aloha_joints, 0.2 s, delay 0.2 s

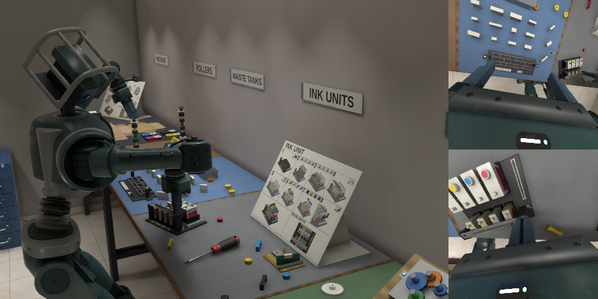R joints 96 40 -105 128 -92 78 73, 326 -118 75, -1 1 -100, 27 -96 -1, 4. L joints -1 85 47 121 108 -111 35, 316 387 319, 33 -16 -93, -2 -99 16, 110. Torso joints 370. Base. Camera -112 -1585 703, 38 89 -27, 92 -40 -4
[-0.018, 1.475, 0.824, 2.116, 1.892, -1.932, 0.617, 1.00, 1.675, 0.693, -1.831, 2.238, -1.614, 1.362, 1.269, 0.03, 0.370, 0.000, 0.000, 0.000]

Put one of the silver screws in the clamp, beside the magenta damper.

[-0.018, 1.476, 0.824, 2.116, 1.892, -1.932, 0.617, 1.00, 1.666, 0.697, -1.821, 2.244, -1.624, 1.370, 2.156, 0.06, 0.370, 0.000, 0.000, 0.000]
